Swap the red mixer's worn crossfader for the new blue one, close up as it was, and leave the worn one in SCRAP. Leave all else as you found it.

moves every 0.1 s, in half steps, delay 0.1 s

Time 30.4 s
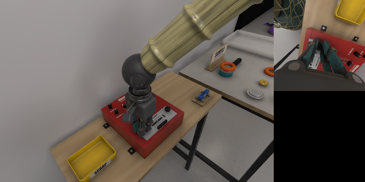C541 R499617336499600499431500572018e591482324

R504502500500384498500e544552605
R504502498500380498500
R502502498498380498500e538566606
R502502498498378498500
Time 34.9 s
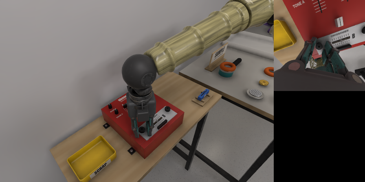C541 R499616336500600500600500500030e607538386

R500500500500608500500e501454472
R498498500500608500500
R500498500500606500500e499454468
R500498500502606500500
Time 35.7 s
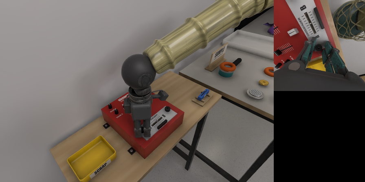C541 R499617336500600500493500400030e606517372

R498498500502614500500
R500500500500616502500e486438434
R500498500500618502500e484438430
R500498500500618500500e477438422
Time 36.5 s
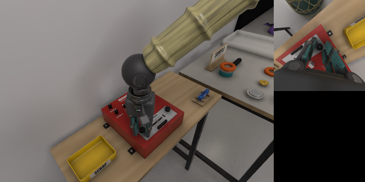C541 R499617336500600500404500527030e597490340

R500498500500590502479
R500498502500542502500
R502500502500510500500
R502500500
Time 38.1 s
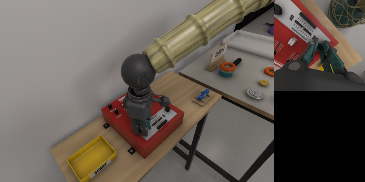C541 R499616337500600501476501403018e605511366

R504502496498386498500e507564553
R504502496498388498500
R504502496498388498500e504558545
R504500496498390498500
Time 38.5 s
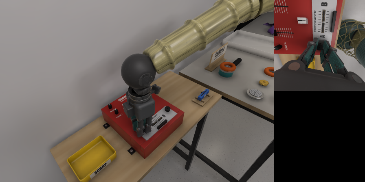C541 R499616337500600501556501417018e607523377

R504500496498390498500e501556536
R504500496498390498500
R504500496498390498500e499554532
R504500496498390498500
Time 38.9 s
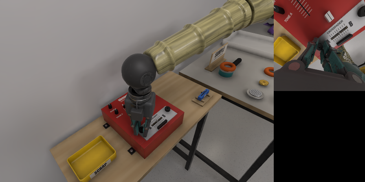C541 R499616337499600501599501483018e607534384

R504500496498390498500e495550528
R504500496500390498500
R504500496500388498500e496548524
R504500496500406498500
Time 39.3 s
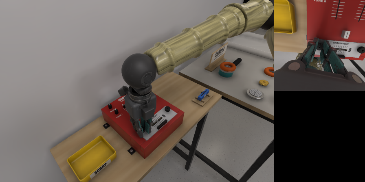C541 R499616337499600500585500552018e606544389

R504500496498448498500
hold
hold
R500500498500500500500
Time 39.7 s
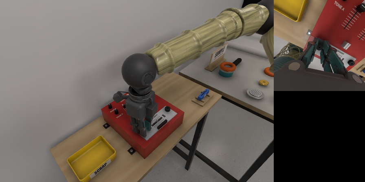C541 R499616337499600500556500583018e606549392

hold
hold
hold
R500500498500500500500
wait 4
R500500498500498500512
hold
hold
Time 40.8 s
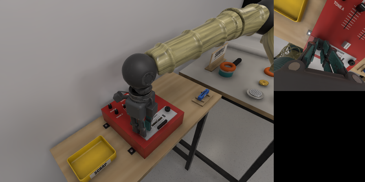C541 R499616337499600500557500582018e606549392

hold
R500500502500518498500
R502500500498560498500
R502498498500594500500e506464482
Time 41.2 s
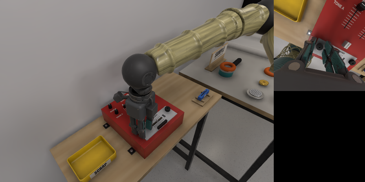C541 R499616337500600500561500579030e606548391

R502498498500606500500
R500500500500608500500e504458478
R498500500500608500500
R500500500500608500500e502456474
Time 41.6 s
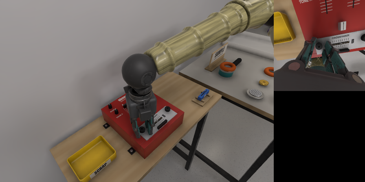C541 R499616337500600500599500516030e607539387

R500498498502606500500e500456474
R500498500502606500500
R498498500500608500500e499452468
R498498500500608500500
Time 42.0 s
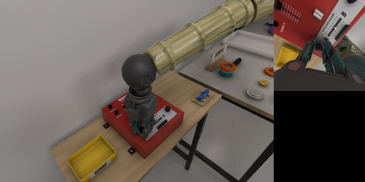C541 R499616336500600500580500439030e607529381

R500500500500608500500e497450464
R500500500502610500500
R500500500502612500500e494446455
R500498498500612502500
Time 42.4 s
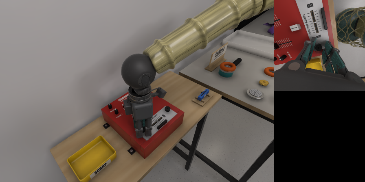C541 R499616336500600500520500402030e606517372

R500498500500612502500e491442443
R500498500500614500500
R498500500500618500500e480436430
R500498500500618500500
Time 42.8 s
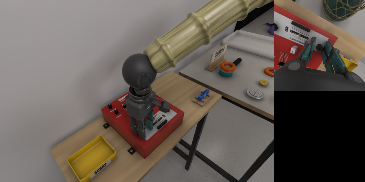C541 R499617336500600500431500428030e604504360

R500498500500618500500e474438417
R500498500502618500500
R500500500502618500500e465442404
R500498500500618502500
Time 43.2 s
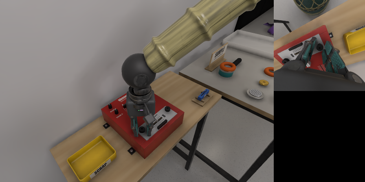C541 R499617336500600500400500509030e598491341

R500498502500602502479e462458412
R498498500500558500500
hold
hold
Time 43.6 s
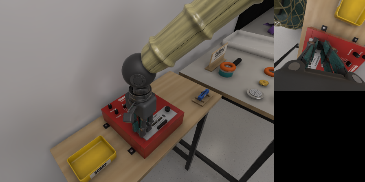C541 R499617336500600500430500572018e591482324

R502502500502484500500
R502502500502438498500e527524555
R502502500500398498500
R502502500498382500500e544558609
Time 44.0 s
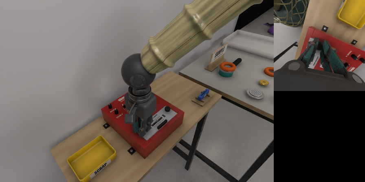C541 R499617336500600501418500557018e593484328

R502502498498380498500e540564610
R502502498498380498500
R502502498498380498500e529572595
R502502498498378498500
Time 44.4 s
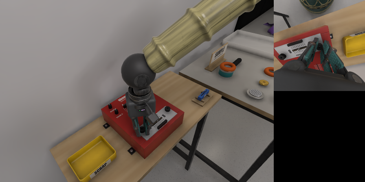C541 R499616336500600501401500484018e601496349

R502502498498380498500e521572580
R502502498498382498500
R502502498498384498500e512568565
R502502496498384498500
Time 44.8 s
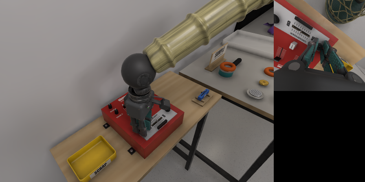C541 R499616336500600501460500408018e605510366

R502502496498386498500e507564553
R502502496498388498500
R504502496498388498500e504560545
R504502496498390500500
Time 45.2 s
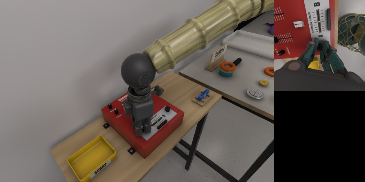C541 R499616337500600501542501409018e607523376

R504502496498390498500e500556538
R502502496498390498500
R502502496498392498500e499552532
R504500496498392498500
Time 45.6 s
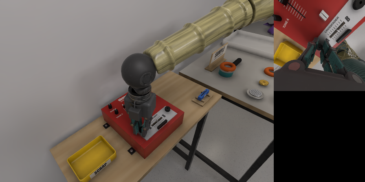C541 R499616337500600501591501459018e607534384

R504500496498390498500e498550526
R502500496500392498500
R502500496498396498500e498544524
R502498496498400498500
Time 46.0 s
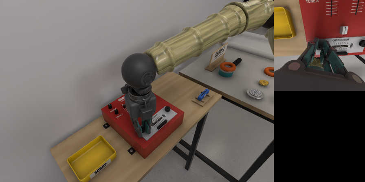C541 R499616337499600501588500547018e606543389

R504496496498402498500e498542520
R504496496498414500500
R502498496498450500500
hold
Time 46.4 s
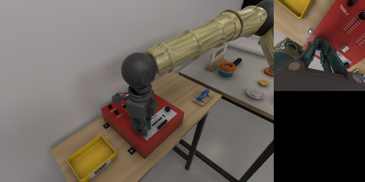C541 R499615337499600500537500593018e606551393

R502500496500496498500
hold
R502496498
R500488498
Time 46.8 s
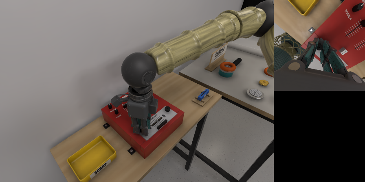C541 R499615337499600501531500595018e605552393

R491484505
R469490527e482506502
R450498543e471510505
R448502545e467510505
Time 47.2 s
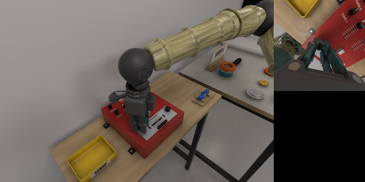C541 R498613338500600500530500595018e604551393

R459506534e474508504
R478516518e486510503
R493522507
R500516500
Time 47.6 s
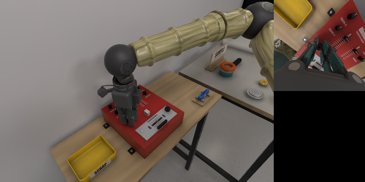C541 R488615347501600500530500595018e598554394

R500508498500500500512
hold
hold
R500498500
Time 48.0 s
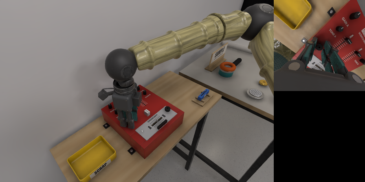C541 R488617347500600500530500595030e598555394

hold
hold
R500486498
R500472500500504500500
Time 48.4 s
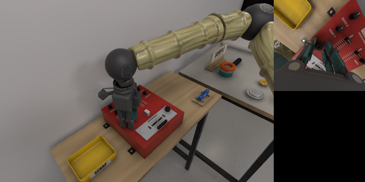C541 R488617347500600500530500595030e598554394

R504472500500522500500
R510482503500544500500e515482493
R518490506500572500500e523480492
R523498508500596500500e531470487
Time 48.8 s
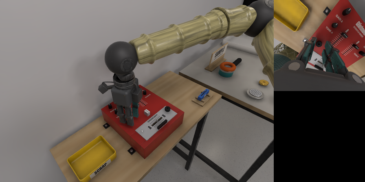C541 R489612347500600500546500589030e600551393

R525500508502606500500e534464483
R525498508502610500500e532464481
R525498508500612500500e532464481
R525498508500610500500e534464481
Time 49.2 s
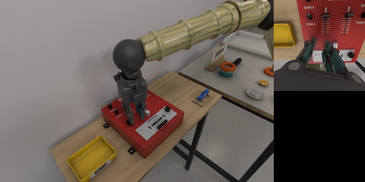C541 R494612349500600500595500531030e607544389

R525500510500610500500e530462477
R523500508500610500500e530460475
R525498508500610500500e529462475
R525498508500610500500e529464475
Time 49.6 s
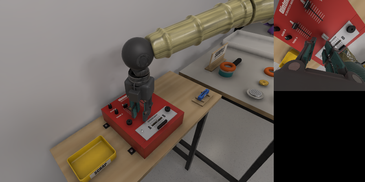C541 R499612351500600500587500450030e613535384

R525498508500610500500e527464472
R525498510502610500500e525460468
R525498508500610500500e523458466
R525500508500610500500e521458464
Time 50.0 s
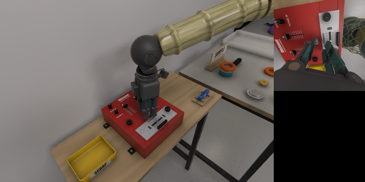C541 R505612353500600500521500402030e620527378

R525500508500610500500e520458462
R525498508500610500500e518458459
R525496508500610500500e516456457
R525498508500610500500e512454455
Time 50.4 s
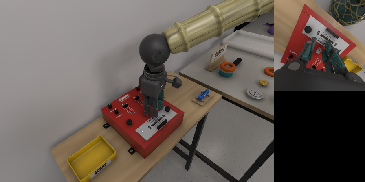C541 R511612355500600500442500419030e625518370

R525500508500610500500e511452451
R525500508500610500500e507452448
R525498508500610500500e503450444
R525496510500612500500e500448438
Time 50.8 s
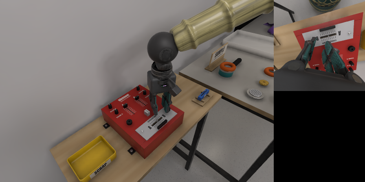C541 R516612357500600500401500489030e628508360

R525498510500610500500e494446433
R523498508500606500500e488448433
R522498506500592500500e486454438
R518498506500572500500e485464448
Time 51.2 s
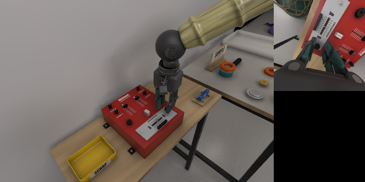C541 R522612359499600499425500566030e627496346

R510500503500542498500e489480469
R502500500500516498500e493492489
hold
hold
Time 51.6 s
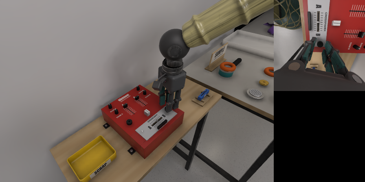C541 R524612360500600499453501588030e625491338

hold
R500500500
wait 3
R498506502
R498516504
